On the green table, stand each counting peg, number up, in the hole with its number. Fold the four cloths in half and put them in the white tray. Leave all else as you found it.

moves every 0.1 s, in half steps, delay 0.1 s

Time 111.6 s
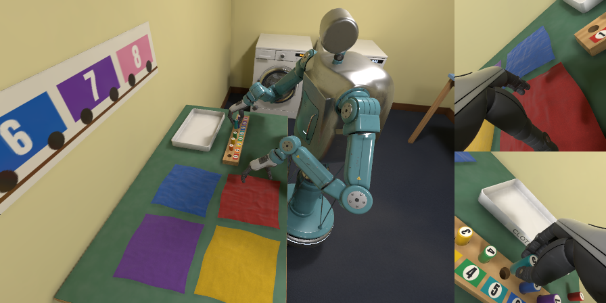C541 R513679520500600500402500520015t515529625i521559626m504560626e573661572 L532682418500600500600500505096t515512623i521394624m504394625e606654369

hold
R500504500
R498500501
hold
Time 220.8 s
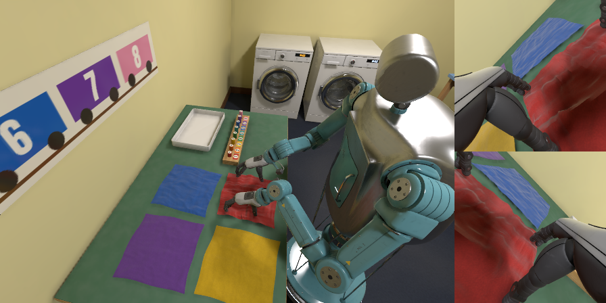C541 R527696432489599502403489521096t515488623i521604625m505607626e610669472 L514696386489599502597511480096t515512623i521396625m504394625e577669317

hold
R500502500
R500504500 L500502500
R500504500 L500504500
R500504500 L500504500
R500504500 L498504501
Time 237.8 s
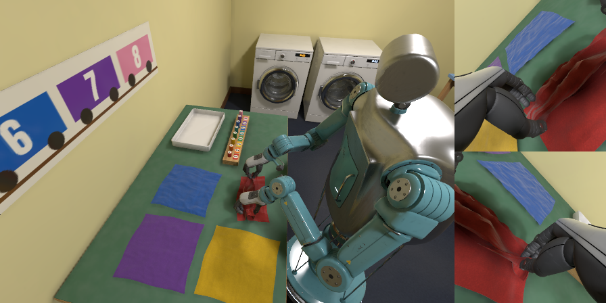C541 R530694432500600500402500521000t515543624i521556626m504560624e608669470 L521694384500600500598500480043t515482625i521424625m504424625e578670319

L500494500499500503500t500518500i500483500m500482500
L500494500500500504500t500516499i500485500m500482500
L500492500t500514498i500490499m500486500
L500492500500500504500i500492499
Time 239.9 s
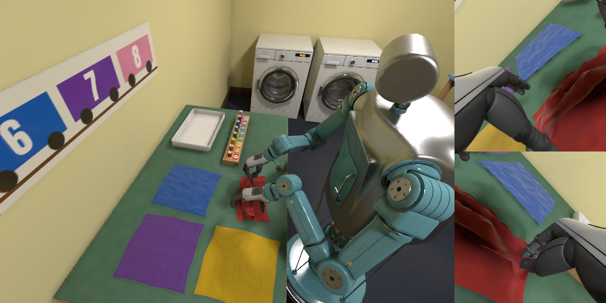C541 R530694432500600500402500521000t515543624i521556626m504560624e608669470 L520688385490599503597511480096t515512623i521394624m504394625e578670317

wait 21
R498500501 L494500501
R497500502 L486500504
R492500502 L475498508
R489500502501500502500 L463496512499500503500
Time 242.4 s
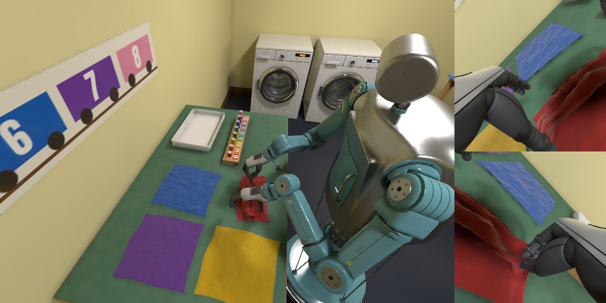C541 R529694432500600500402500521000t515543624i521556626m504560624e608669470 L518688385490599503597511480096t515512623i521394624m504394625e578669317

R488500503500500504500 L452498514
R486500504 L446498515
R484500505502500503500 L446496515501500502500
R483500503e490494506 L447498517502502503500
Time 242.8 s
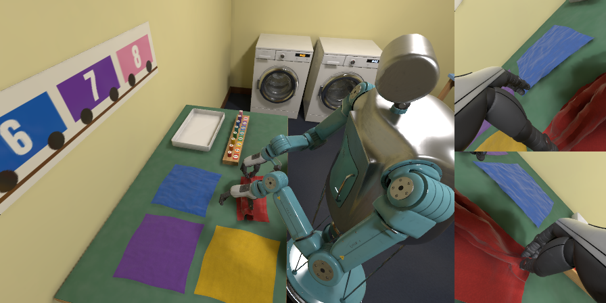C541 R526694433498600500402498521000t515543624i521556626m504560624e607669470 L508687388489599502597512480096t515512623i521394624m504394625e572668322

R485500502500500504500 L452508514
R486500504 L460520512499500503500
R488500503499500503500 L477530509
R488498503 L492536502
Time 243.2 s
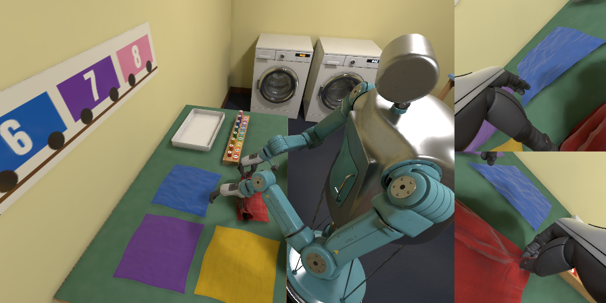C541 R522694433495600501402495521000t515543624i521556626m504560624e605668471 L498691391487599502597513479096t515512623i521394624m504394625e568665326

R492500502501500502500 L502532499
R496500500 L502520499
R497500499501500502500 L500510500
hold
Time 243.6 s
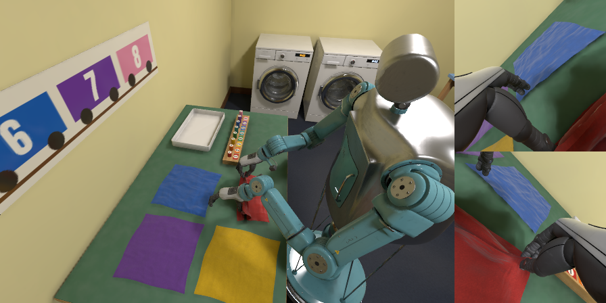C541 R521694434494600502402494521000t515543624i521556626m504560624e604668471 L498695391487599502597514479096t515512623i521394624m504394625e569666326

hold
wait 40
L500502500
hold
L500502500
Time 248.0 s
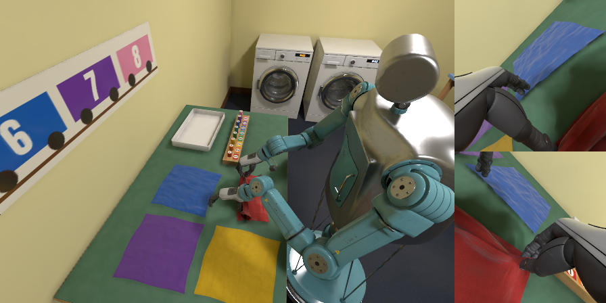C541 R521694434494600502402494521000t515543624i521556626m504560624e604668471 L498696391487599502597514479096t515512623i521394624m504394625e569666326

L500504500
hold
L500502500
L500502500
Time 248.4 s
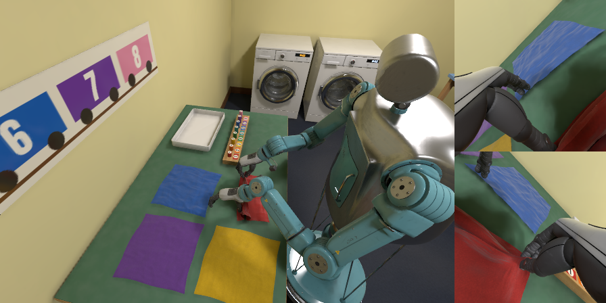C541 R521694434494600502402494521000t515543624i521556626m504560624e604668471 L498696391487599502597514479096t515512623i521394624m504394625e570667326

L500504500
hold
hold
L498502501
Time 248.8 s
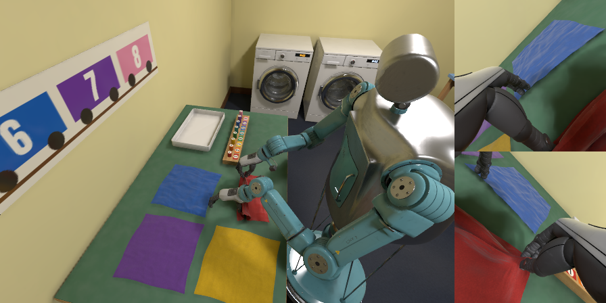C541 R521694434494600502402494521000t515543624i521556626m504560624e604668471 L498697391487599502597514479096t515512623i521394624m504394625e570667326

hold
L496502500
L492502502
L488502503
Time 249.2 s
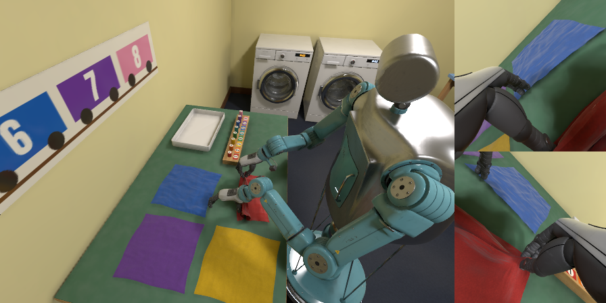C541 R521694434494600502402494521000t515543624i521556626m504560624e604668471 L497697391487599502597514479096t515512623i521394624m504394625e570667326

L484502505
L481502504
L480502505
L480502505t501498501
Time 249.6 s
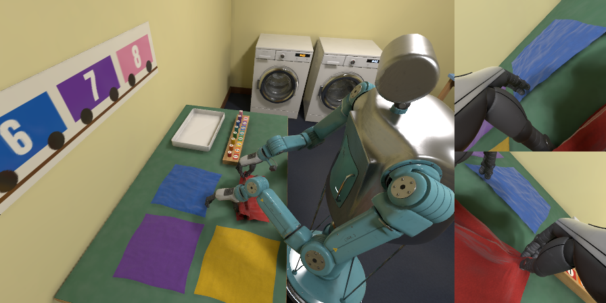C541 R521694434494600502402493521000t515543624i521556626m504560624e604668471 L493698392487599502597513479096t515514622i521394624m504394625e567665328

L480500505t501497501
L480500505
L480500505
L480500505t499500500
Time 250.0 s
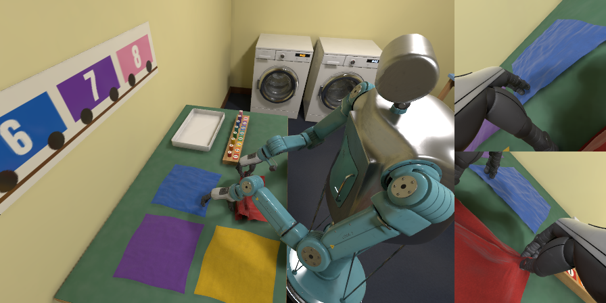C541 R521694434494600502402494521000t515543624i521556626m504560624e604668471 L490698393487599502597513479096t516512623i521394624m504394625e565664330

L480502505
L481504504
L480504505
L480502505
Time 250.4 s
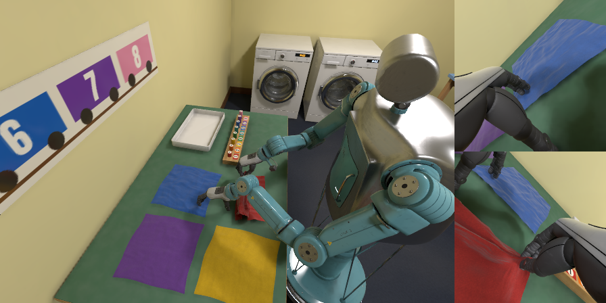C541 R521694434494600502402493521000t515543624i521556626m504560624e604668471 L485698394487599502597513479096t515514622i521394624m504394625e563662332

L481502507t501498501
L480500505t501497501
L480500505t501496501
L481502504
